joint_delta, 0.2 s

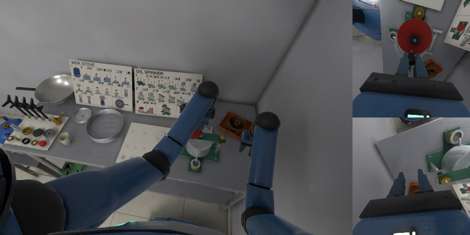R joints 4 12 103 0 -115 2, 493 -241 226, 0 0 -100, 10 100 0, 35. L joints -27 33 79 0 -112 -62, 560 -24 274, 0 0 -100, 100 2 0, 18. Torso joints 835. Base. Camera 102 13 951, 58 10 -81, 17 -98 0

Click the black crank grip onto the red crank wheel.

L501500493500507499482 B500500500
